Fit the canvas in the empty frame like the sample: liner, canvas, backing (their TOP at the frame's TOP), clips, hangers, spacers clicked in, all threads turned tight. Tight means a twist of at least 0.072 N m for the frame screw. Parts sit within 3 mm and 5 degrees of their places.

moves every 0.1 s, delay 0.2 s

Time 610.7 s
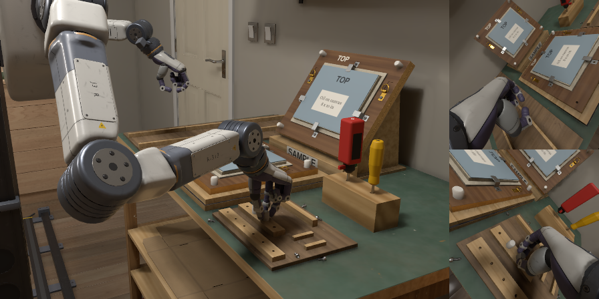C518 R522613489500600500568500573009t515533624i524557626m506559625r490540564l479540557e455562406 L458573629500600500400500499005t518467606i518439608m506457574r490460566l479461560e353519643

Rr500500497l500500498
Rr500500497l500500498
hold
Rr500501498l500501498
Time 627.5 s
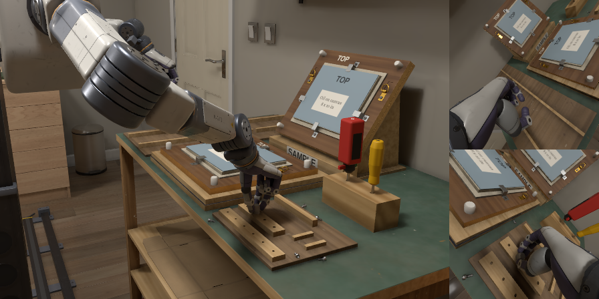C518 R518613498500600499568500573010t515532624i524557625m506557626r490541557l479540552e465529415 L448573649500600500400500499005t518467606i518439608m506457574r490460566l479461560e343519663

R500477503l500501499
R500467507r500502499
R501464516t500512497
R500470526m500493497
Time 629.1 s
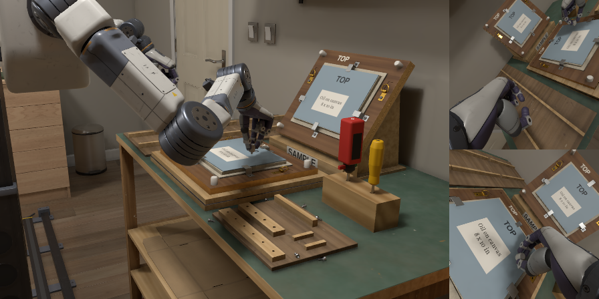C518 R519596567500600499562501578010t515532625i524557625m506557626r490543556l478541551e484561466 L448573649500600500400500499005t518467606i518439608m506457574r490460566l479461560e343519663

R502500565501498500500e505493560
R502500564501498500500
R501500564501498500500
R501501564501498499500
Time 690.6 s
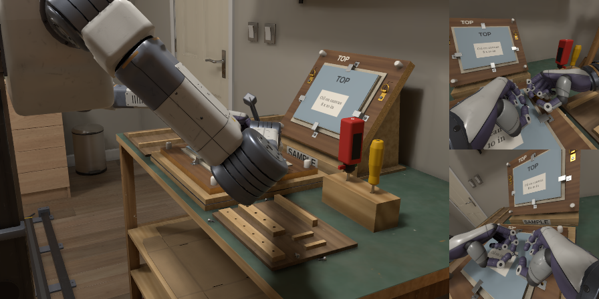C518 R518597554450554567580500559005t518532606i518562608m507543574r490541565l478539559e510564426 L515597559537578449409521465000t517465606i519446608m507456572r490459563l479461558e393565593

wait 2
R501500494493500496500t499498500i499502500 L505501505504507501500
R503501487485501490500 L509502511508515503500
R506502481478502485500t500498500 L514501519512522504500e534463530
R506503478473503481500 L516502523514526505500e539469521
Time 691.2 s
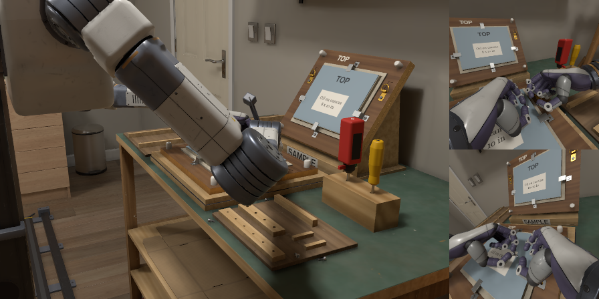C518 R518597554451558565580500560006t518532606i518562608m507543574r490540566l478539559e510564426 L515597559535579449407521468000t517465606i519446608m507456572r490459563l479461558e395563595

R507502475470504479500 L518501525515528505500
R507503474469504479500 L518501523516530504500
R507507475471503481500e513487518 L518501523517531502500
R506513476473502483500 L518501524517531500500
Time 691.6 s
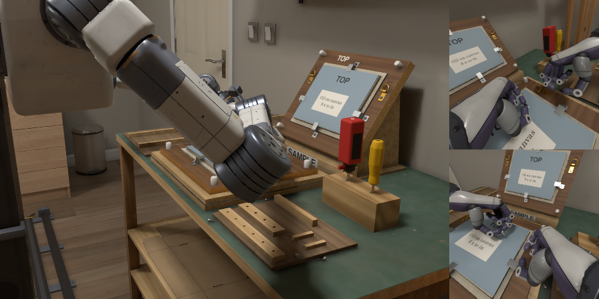C518 R521600544472587540583500556008t518530606i518564608m507543574r490540566l478539559e511562427 L521599569513590457402517506000t517465606i519446608m507456572r490459563l479461558e410550604

R506520479480502488500 L517502524517531498500
R505526483488501493500 L516503524516530496500
R504528486494501497500 L517504525516528495500
R503525489497500498500 L516506524514524496500
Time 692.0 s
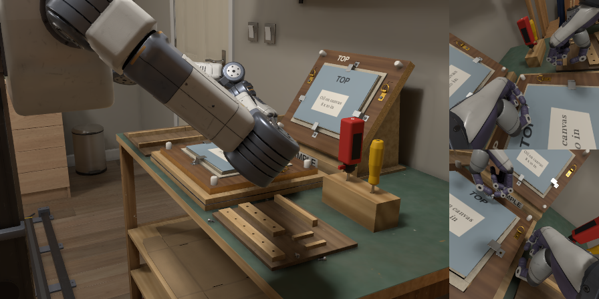C518 R525605532496600507585500552008t518530606i518564608m507543574r490540566l478539559e515559433 L527599580497597478414509550000t517465606i519446608m507456572r490459563l479461558e429546601

R502519493498500499500 L514509522510518497500
R501514495 L512512520506511498500
R500507498 L507513513503505498500
L503512506
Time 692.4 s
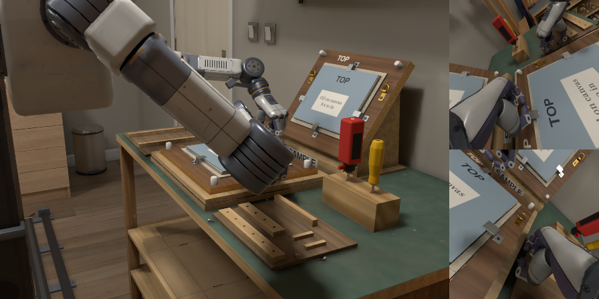C518 R527615527500600500586500552008t518530606i518564608m507543574r490540566l478539559e512561431 L534602590498600497437501578000t517465606i519446608m507456572r490459563l479461558e444542595

L500509501
L500507500
hold
hold
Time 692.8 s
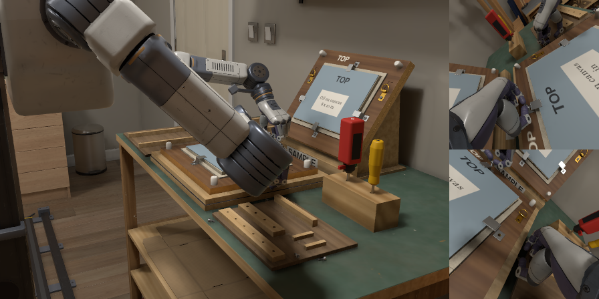C518 R527617527500600500586500552008t518530606i518564608m507543574r490540566l478539559e512562430 L536607594500600500441500581000t517465606i519446608m507456572r490459563l479461558e450541591

hold
hold
hold
L499502501
L498504502
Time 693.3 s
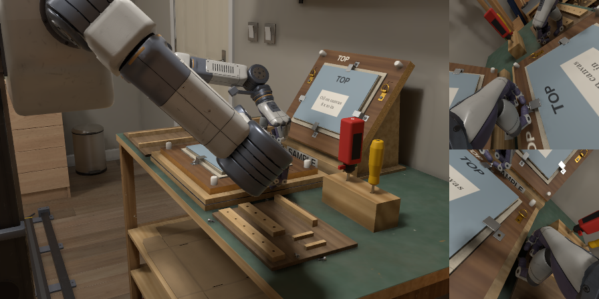C518 R527617527500600500586500552008t518530606i518564608m507543574r490540566l478539559e512562430 L536608594500600500441500581000t517465606i519446608m507456572r490459563l479461558e450542591

hold
L500501500501500500500
hold
L501501500
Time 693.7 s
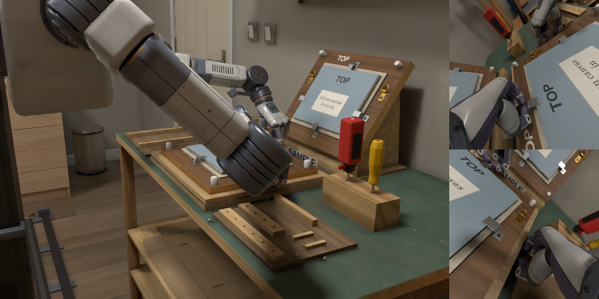C518 R527617527500600500586500552008t518530606i518564608m507543574r490540566l478539559e512562430 L535609594500600500441500581000t517465606i519446608m507456572r490459563l479461558e450542591

L501502500
hold
L501501500
L501502500
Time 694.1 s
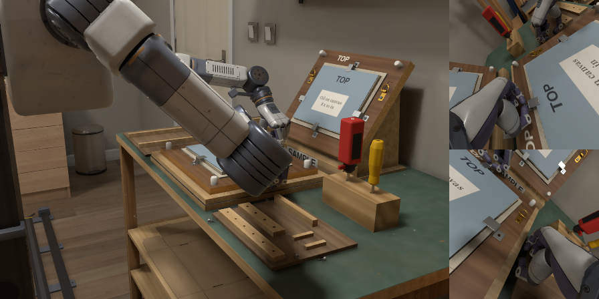C518 R527617527500600500586500552008t518530606i518564608m507543574r490540566l478539559e512562430 L536609594500600501441499581000t517465606i519446608m507456572r490459563l479461558e450542590

L501502500
L500502500
L500502500
L499502500
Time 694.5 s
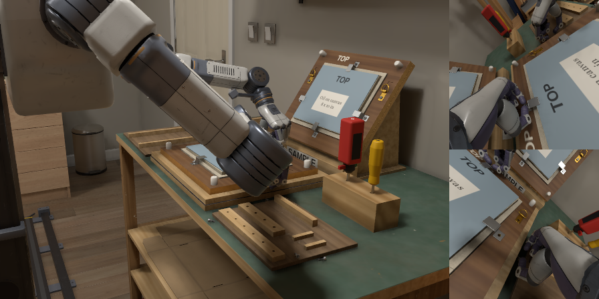C518 R527617527500600500586500552008t518530606i518564608m507543574r490540566l478539559e512562430 L536610594500600501441499581000t517465606i519446608m507456572r490459563l479461558e451542589

hold
hold
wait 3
R500507500497503498500t500501500 Lt500499500i500501500
R500513500495506497500e497504514 Lt499500500i500501500
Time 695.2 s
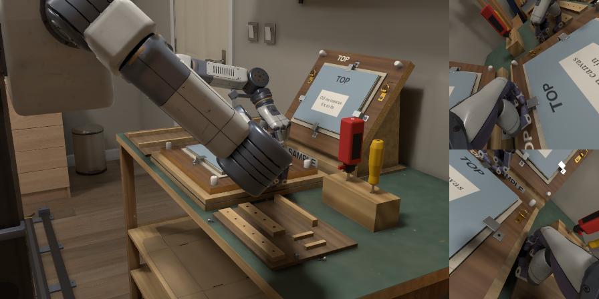C518 R527617527500600500586500552008t518530606i518564608m507543574r490540566l478539559e512562430 L536611594500600501441499581000t517465606i519446608m507456572r490459563l479461558e451542589

R499516500495506497500 Lt500502500i500498500
R500514501496505497500 Lt500505500i499495500
R499511500497503499500 L500495500t500503500i499493500
R500506500t500504500i501495500 L500489499t500501500m500500501r500500502l500500501
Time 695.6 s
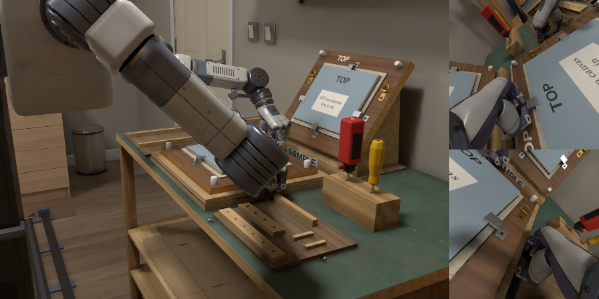C518 R527621527503600495589500546007t518531606i518564608m507543574r490540566l478539559e511563434 L536611594500600501441499581000t517465606i519446608m507456572r490459563l479461558e451542589

R500503499 L500484499m500500502
R500502499500500500500t500504500i501495500 L498482497499499500500l500500501
Ri501495500 L494480491496493501500r500500501l501500501e481499517
Ri500495500 L489481484492486503500e471502520
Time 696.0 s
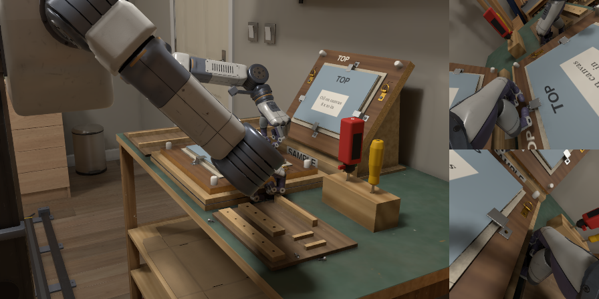C518 R527624527504600492590500544003t518533607i518560608m507543574r490540566l478539559e510564437 L536607594500600501441499581005t517468606i518439608m507456573r490459565l478461558e449542591

Rt500502500i500495500 L485486479488479504500m500500501
Rt500502500i500495500 L484493477485474504500
Rt500503500 L483497476484471504500
Rt500503500 L482498475483470503500
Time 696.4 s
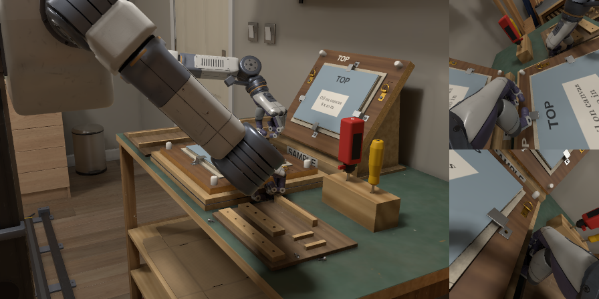C518 R527624527504600492590500544000t518536607i519555608m507543574r490540566l478539559e510564437 L532599588498600491427505568005t517468606i518439608m507456574r490459566l479461559e438543599

Rt500499500i500499499 L481499475482469501500
Rt500502498i501496497m500500499r500501500 L481499475482469499500
Rt500503497i501495497m500500497r500500497l501500497 L480499474482469497500e455505507
L480499473482470496500e456511499
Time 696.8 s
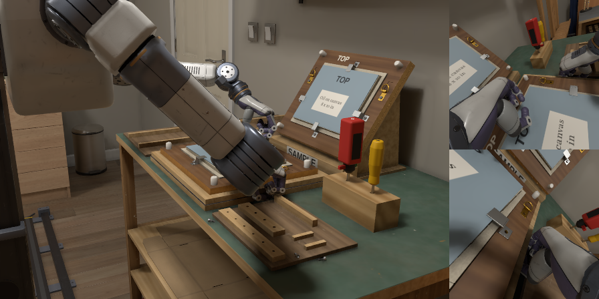C518 R527624527504600492590500544000t518538607i519552609m507543574r490540566l478539559e510564437 L524598577503594467405513529005t517468606i518439608m507456574r490459566l479461559e420548603

Rt501505498m500500497r500500497 L482498475484474495500e460523487
R499502499m500500497r500500497l501500498 L485498479487478495500e465530479
Rm500500497l500500498 L489499485491484497500
Rm500500497r500500497l500500498 L493500490494488498500
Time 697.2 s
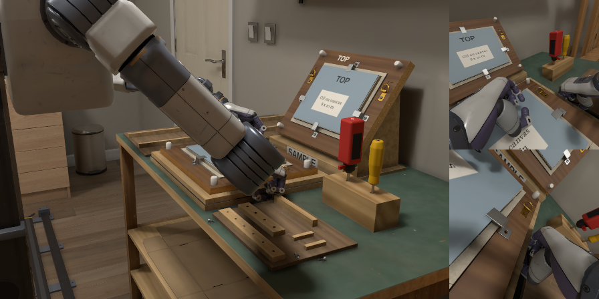C518 R527624527504600492590500544000t517536607i519551608m507543571r490540563l479539557e510564437 L517597565526584452403520484005t517468606i518439608m507456574r490459566l479461559e401554602

L498500496497494499500
Rm500500497r500501497l500501498
hold
L500501500500500500500
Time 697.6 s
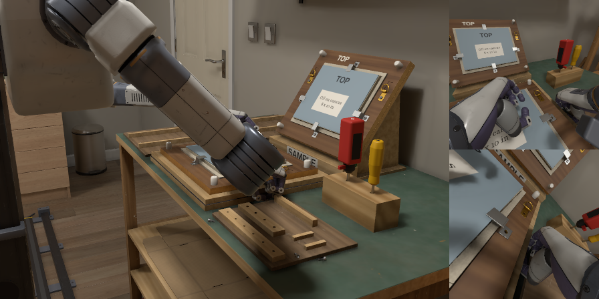C518 R527624527504600492590500544000t518537607i519551608m507543567r490540560l479540554e510564437 L514596560538578449409522465005t517468606i518439608m507456574r490459566l479461559e393563595

Rt500505497m500501499r500501498l500501499
hold
hold
R498494499
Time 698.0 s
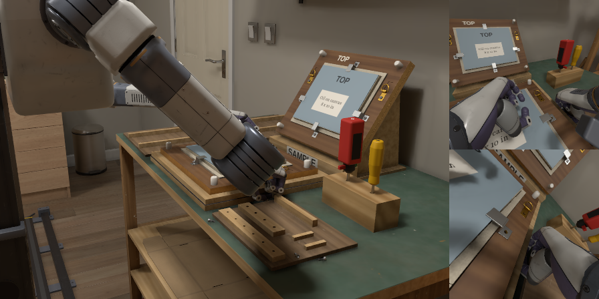C518 R527624527504600492590500544000t518537607i519551607m507544565r490542559l478541553e510564437 L514597560538577449409522465005t517468606i518439608m507456574r490459566l479461559e393563595

R498487499
R500482499500502500500
R500483498500505500500
R500489494500513500500i500498499
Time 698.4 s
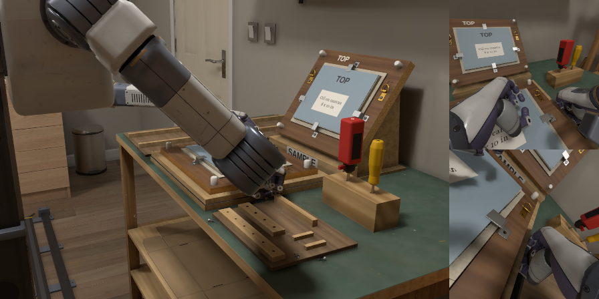C518 R527621526504600492590500544000t518537607i519551607m507544565r490542557l478541552e510564436 L514597560538577449409522465005t517468606i518439608m507456574r490459566l479461559e393563595

R498494490500522500500t500503498i500499500m499500501r500500501l501499501e494506508
R498498488500528500500m499500502r500500502e490509512
R498500486500531500500t500504497l501499502e487510514
R498500485500533500500m500500502e485511514
